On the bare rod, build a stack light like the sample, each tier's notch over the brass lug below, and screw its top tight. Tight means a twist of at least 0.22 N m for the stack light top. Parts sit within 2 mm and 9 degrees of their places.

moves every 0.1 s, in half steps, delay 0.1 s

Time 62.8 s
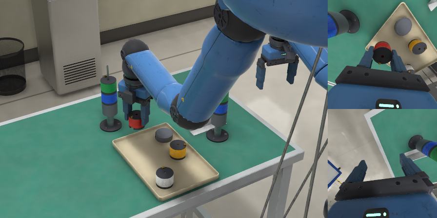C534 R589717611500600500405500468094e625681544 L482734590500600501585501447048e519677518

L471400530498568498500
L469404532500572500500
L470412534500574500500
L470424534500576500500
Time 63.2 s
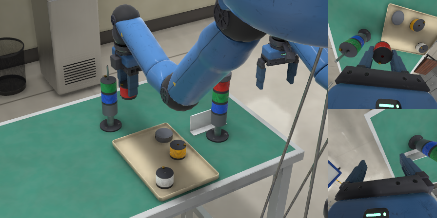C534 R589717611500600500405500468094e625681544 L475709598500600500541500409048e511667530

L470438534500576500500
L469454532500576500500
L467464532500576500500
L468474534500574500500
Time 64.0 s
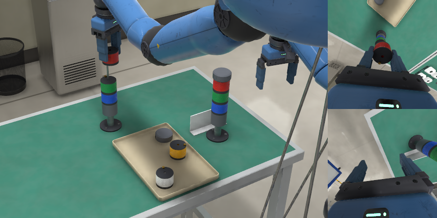C534 R589717611500600500405500468094e625681544 L462694612500600499438499421048e501648544

L493522507500518500500
L498516500
hold
hold
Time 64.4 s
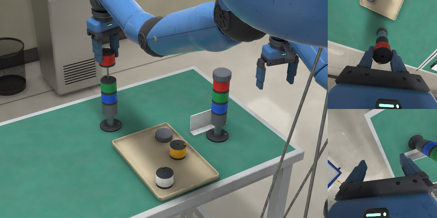C534 R589717611500600500405500468094e625681544 L460697614500600499424500435048e500645546

hold
hold
hold
L502498500
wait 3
L500502500
L500506500502498500500
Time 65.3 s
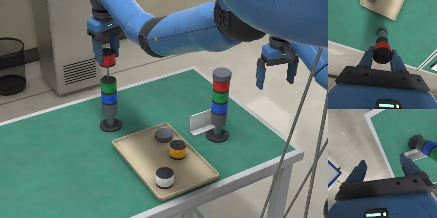C534 R589717611500600500405500468094e625681544 L460697614500600499425500434048e500645546

L500510500
L500514500500498500500
L500520500
L500526500
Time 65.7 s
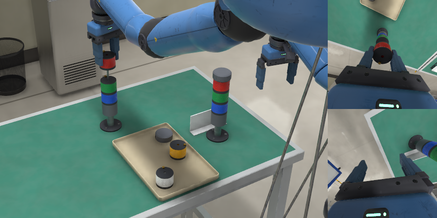C534 R589717611500600500405500468094e625681544 L460701614501600500426500433048e500645545

L500538500
L500544500
L500536500
L500522500
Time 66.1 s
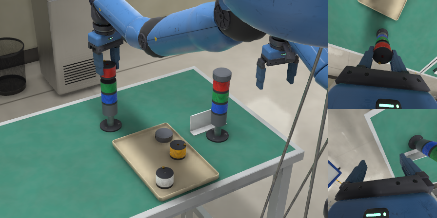C534 R589717611500600500405500468094e625681544 L460710614501600500426500433048e500645546

L500510498
L500506500500500502528
hold
L502500500
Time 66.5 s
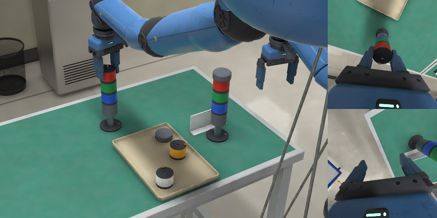C534 R589717611500600500405500468094e625681544 L460711614500600500426500433049e500645546

hold
hold
hold
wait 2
L500478498500500500490
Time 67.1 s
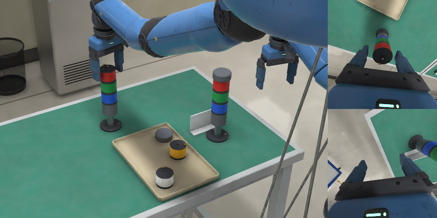C534 R589717611500600500405500468094e625681544 L460711614500600500426500433076e500645546

L504456497
L521452492500490500500
L542458484500476498500
L564474474500462498500
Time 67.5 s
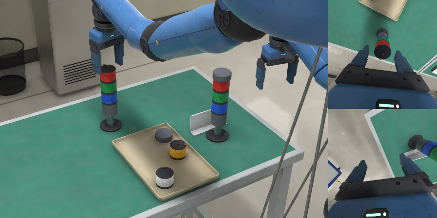C534 R588717611500600500405500468094e625681544 L462704614500600500428500431066e502648544

L581496467500454500500
L585522466500452500500
L584544468500452498500
L576562472500456498500
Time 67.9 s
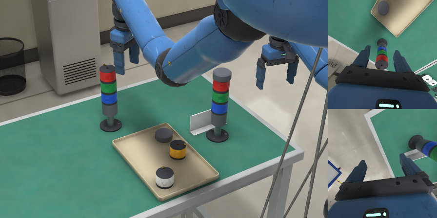C534 R589717611500600500405500468094e625681544 L478703607499600501454501411066e512662536

L566572473500462498500
L558578475498466498500
L553582480500470500500
L549586481500472500500
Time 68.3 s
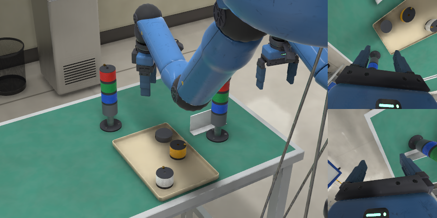C534 R589717611500600500405500468094e625681544 L494720600500600500486500401066e523674525

L543586482500474500500
L532582488502482500500
L519576492502490500500
L509558496
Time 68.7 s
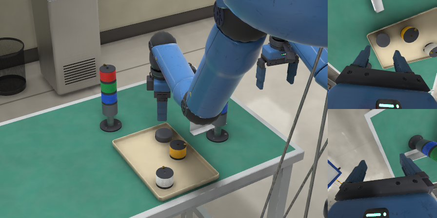C534 R589717611500600500405500468094e625681544 L503739597500600500503500400066e526677520

L502538500
L500518500500500500500
hold
hold
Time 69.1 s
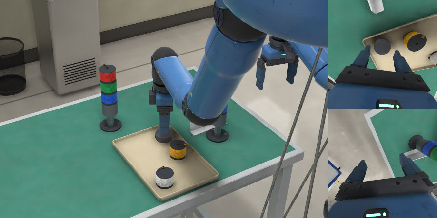C534 R588717611500600500405500468094e625681544 L504747597500600500504500400066e526677521

L500512500
L500528500
L500536500
L500538500
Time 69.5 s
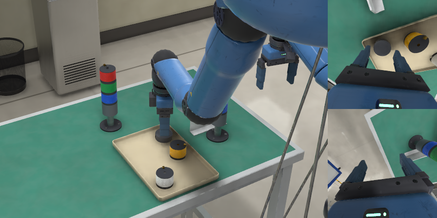C534 R589717611500600500405500468094e625681544 L504750597500600500504500400066e526677521

L500532500
L500522500500500500460
L500512500500500500460
L500504500500500500460
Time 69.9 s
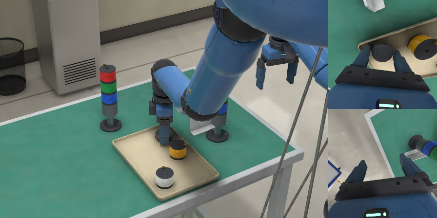C534 R589717611500600500405500468094e625681544 L504758597500600500504500400066e526675524

L500500500500500500460
L500500500500500500490
L500500500500500500490
L500500500500500500490
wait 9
L500476498
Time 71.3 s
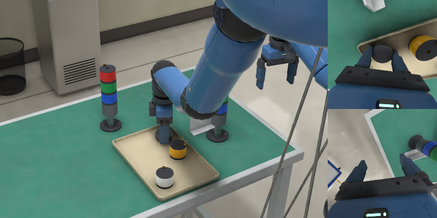C534 R589717611500600500405500468094e625681544 L504758597500600500504500400054e525675524

L498450498500498500500
L491428504500486500500
L479414508500474500500
L470404512500464500500
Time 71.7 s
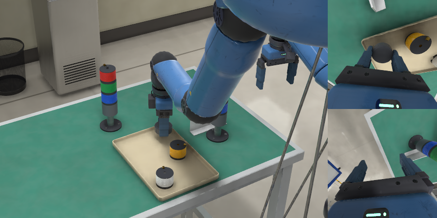C534 R589717611500600500405500468094e625681544 L502745598500600500511500401054e525676522

L464402515500456500500
L460400516500452500500
L458402516498450498500
L454402517498448498500
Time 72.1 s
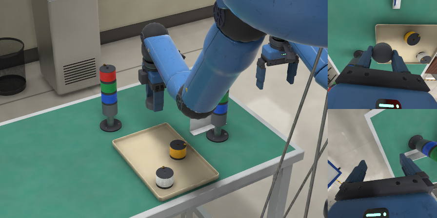C534 R589717611500600500405500468094e625681544 L495726600500600501539501408054e522674525

L452406517500444500500
L447412520500436502500
L443420523500430500500
L439440523500428500500
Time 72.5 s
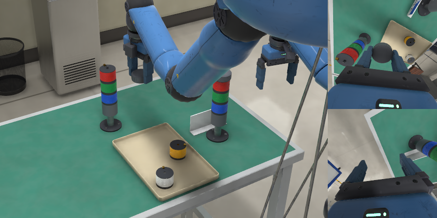C534 R589717611500600500405500468094e625681544 L484705604500600501575500434054e515666533

L439458523500426500500
L437478522500426500500
L439494521500428502500
L445504520500432502500
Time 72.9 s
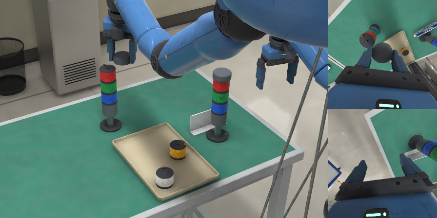C534 R589717611500600500405500468094e625681544 L469696610500600500600500493054e505652542

L453510519502442502500
L470522512502464502500
L489528504500486500500
L498518500500496500500
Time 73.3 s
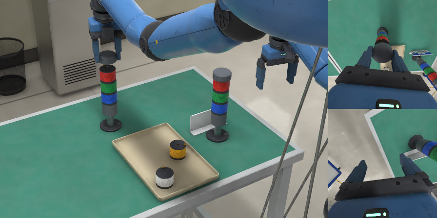C534 R588717611500600500405500468094e625681544 L460700614500600500596500529054e500646545

hold
hold
hold
L502502500
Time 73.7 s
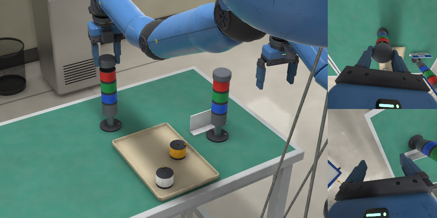C534 R589717611500600500405500468094e625681544 L460701614500600500596500529054e500646545

L504506499
L502510498
L500512498
L500512500
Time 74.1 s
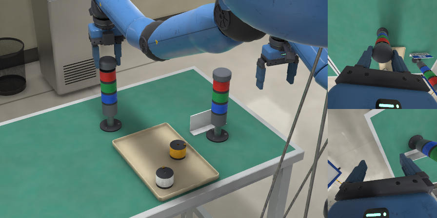C534 R589717611500600500405500468094e625681544 L460703614500600500596500529054e501647545

L502510498500508500500
L502506498500550500500
L501504496500594500500
L501504496500612500500
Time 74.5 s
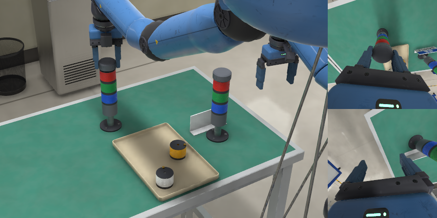C534 R589717611500600500405500468094e625681544 L460704614500600501600500492054e501647544

L501504496498616500500
L501504496498618500500
L501504496498618500500
L501504496498616500500
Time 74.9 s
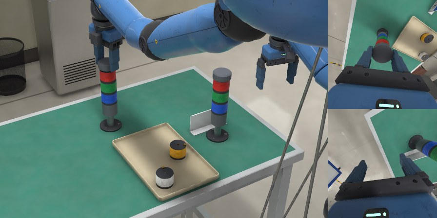C534 R589717611500600500405500468094e625681544 L460704614500600501557500418054e500646545

L503504495498618500500
L503504495500618500500
L503504495500616500500
L503504495498616500500
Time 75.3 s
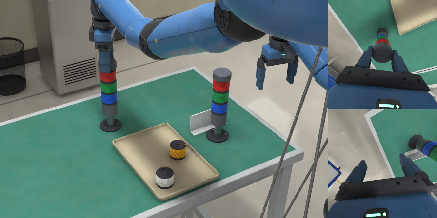C534 R588717611500600500405500468094e625681544 L460704614500600500482500402054e500646545

L503504495498618500500
L501504496500618500500
L501504494498618500500
L501506494498618500500
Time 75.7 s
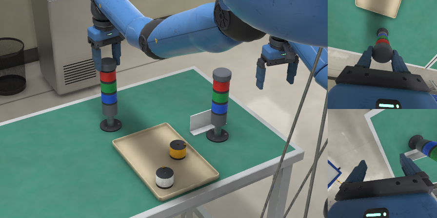C534 R589717611500600500405500468094e625681544 L460704614500600500407500463054e500646545

L503506495498618500500
L501506496498618500500
L501506494498618500500
L501506494498616502500
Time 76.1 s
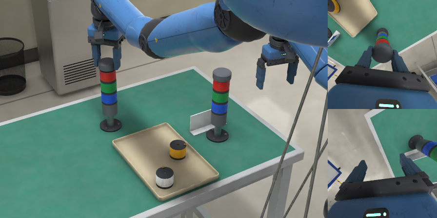C534 R589717611500600500405500468094e625681544 L460704614500600500408500540054e500645545

L501506496500616502500
L501506496500618500500
L501506496500618502500
L501506496500616502500
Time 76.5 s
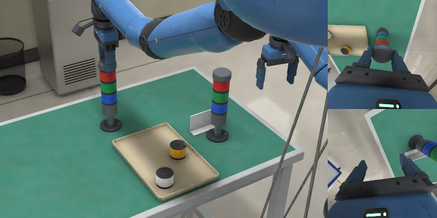C534 R589717611500600500405500468094e625681544 L460704614500600500474500597054e500646545

L501506496500616500500
L501506496500618500500
L501506496500610500515
L501506496500568500512
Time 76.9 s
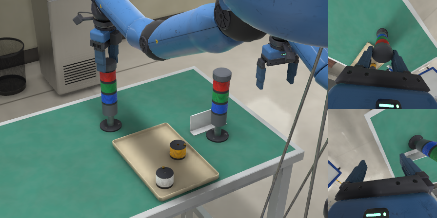C534 R589717611500600500405500468094e625681544 L460704614500600501566500575054e501646545

hold
hold
hold
hold
hold
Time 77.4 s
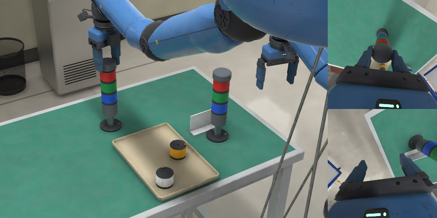C534 R589717611500600500405500468094e625681544 L460704614499600501573500569054e501647545

hold
L500498500500502500500
hold
hold
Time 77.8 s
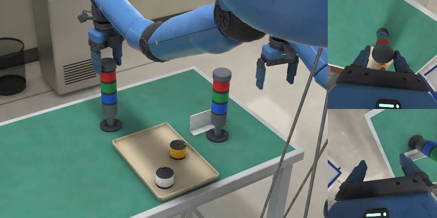C534 R588717611500600500405500468094e625681544 L460705614500600500573500568066e501647544

hold
hold
hold
L500500500500450500500
L500500500500400500500
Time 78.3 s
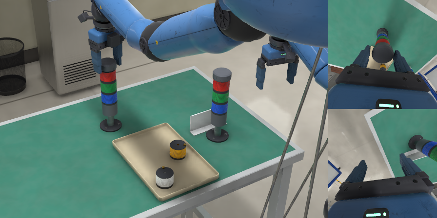C534 R589717611500600500405500468094e625681544 L460705614500600500562500579066e501647544

L500498500500386500500
L500498498500386500500
L500498498500386500500
L500500500500386500500
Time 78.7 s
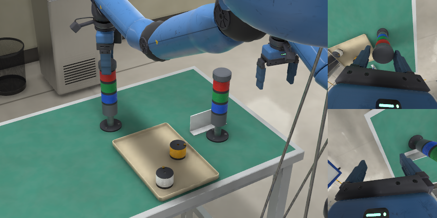C534 R589717611500600500405500468094e625681544 L460705614500600500478500598066e501647544

L500500500500386500500
L502500500500386500500
L502498500500386500500
L500498500500386500500
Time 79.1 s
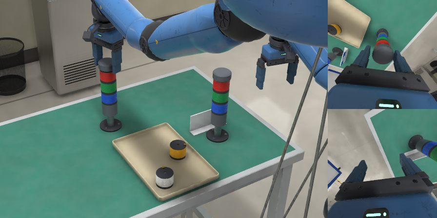C534 R589717611500600500405500468094e625681544 L460705614500600500416500554066e501647545

L500498500500386500500
L500500498500384500500
L500500498500384500500
L500500500500386500500
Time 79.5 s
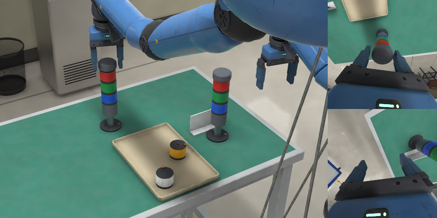C534 R589717611500600500405500468094e625681544 L460705614500600499409500459066e501646545

L500498500500386500500
L502500500500386500500
L502500500502386500500
L500500498502386500500
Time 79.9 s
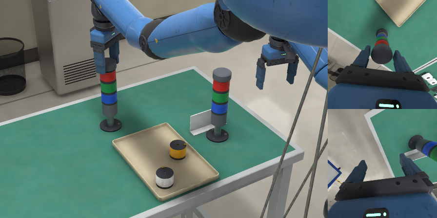C534 R589717611500600500405500468094e625681544 L460705614500600500474500403066e501646545

L500498498500384500500
L500498500500384500500
L500500500500386500500
L500500500500386500500
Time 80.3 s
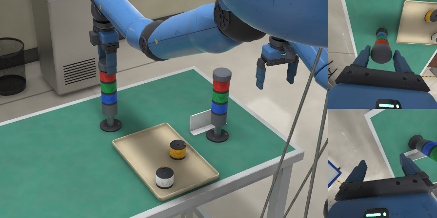C534 R589717611500600500405500468094e625681544 L460705614500600500559500419066e501646545

L500498500500386500500
L500498500500386500500
L500500500500386500500
L500500500500392500460
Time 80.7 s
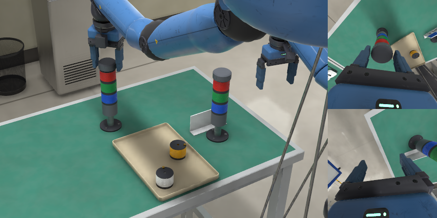C534 R589717611500600500405500468094e625681544 L460705614500600500600500494066e500646545

L500498500500430500460
L500498500500472502460
L500500500500496502500
L502500500500514500460
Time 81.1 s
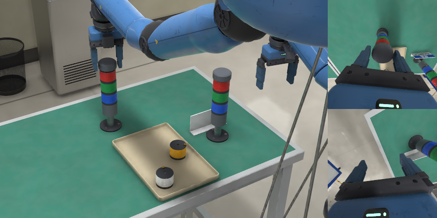C534 R589717611500600500405500468094e625681544 L460705614500600500596500527056e501647545

L502500500500556500490
L502500500500596500490
L502500500500612500490
L502500500500614498500
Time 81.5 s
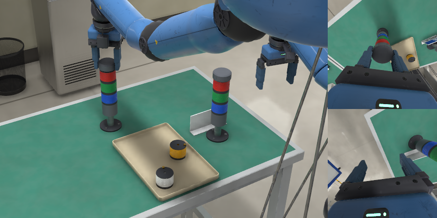C534 R588717611500600500405500468094e625681544 L460705614500600500594500465053e501647544

L504500499500614498500
L504500497500616500500
L504500497500616500500
L506500497500616500500
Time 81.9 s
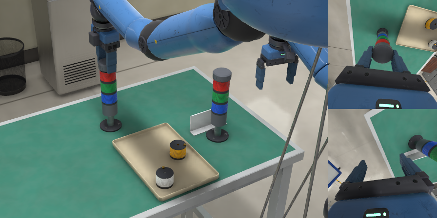C534 R588717611500600500405500468094e625681544 L460705614500600500532500405053e500646545

L506500497498616500500
L506500497498616500500
L505500495500616500500
L505500495498614500500
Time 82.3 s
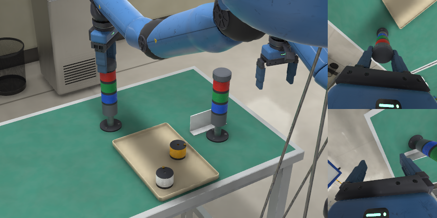C534 R588717611500600500405500468094e625681544 L460705614500600500446500416053e500646545

L505500493498614500500
L505500493498616500500
L505500493498616500500
L505500493498614500500
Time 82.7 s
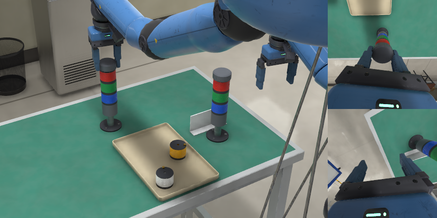C534 R588717611500600500405500468094e625681544 L460705615500600500401500489053e501646545

L502500491498614500500
L502500491498616500500
L501500492498616502500
L501500492498614502500
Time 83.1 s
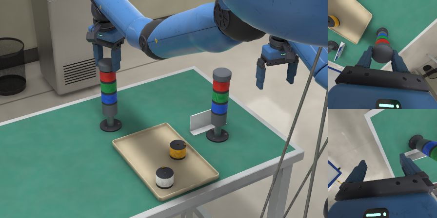C534 R589718611500600500405500468094e625681544 L460705615500600500422500562053e501646545

L501500494498616502500
L499500494500616502500
L499500494500614502500
L499500494500614502500
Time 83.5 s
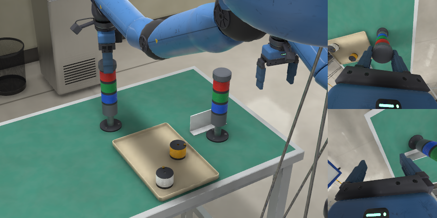C534 R589717611500600500405500468094e625681544 L461705614500600500510500599053e501646545

L499500496500614502500
L499500496500606500515
L499500496502566500513
L500500498502522500500
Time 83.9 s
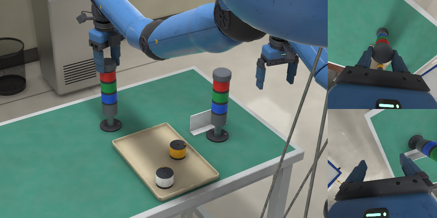C534 R589717611500600500405500468094e625681544 L460705614500600500573500568053e501647545

L500500498
hold
hold
hold
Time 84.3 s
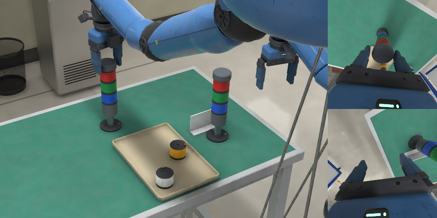C534 R588717611500600500405500468094e625681544 L460705614500600501574499567066e501647544

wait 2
L500498500500450500500
L500498498500402500500
L500498498500388500500
L500500500498386500500
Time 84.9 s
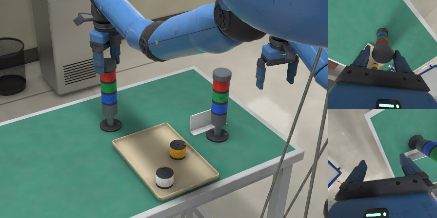C534 R589717611500600500405500468094e625681544 L460705614500600501535499594066e501647544

L500500500498384500500
L500500500500384500500
L502500500500386500500
L502498500500386500500
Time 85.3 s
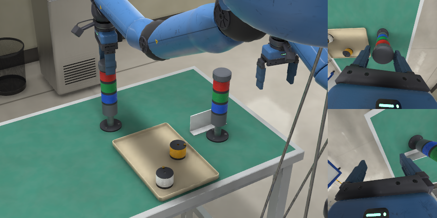C534 R589717611500600500405500468094e625681544 L460705614500600500449500586066e501646545

L500498498500386500500
L500500498500384500500
L500500500500384500500
L500498500500386500500
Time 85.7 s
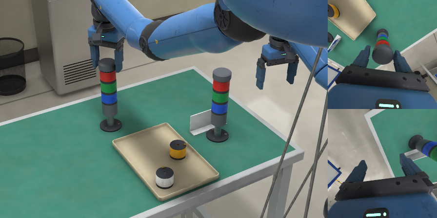C534 R589717611500600500405500468094e625681544 L460705614500600500401500514066e501646545

L500498500500386500500
L502500500500384500500
L502500500500384500500
L500500498500386500500
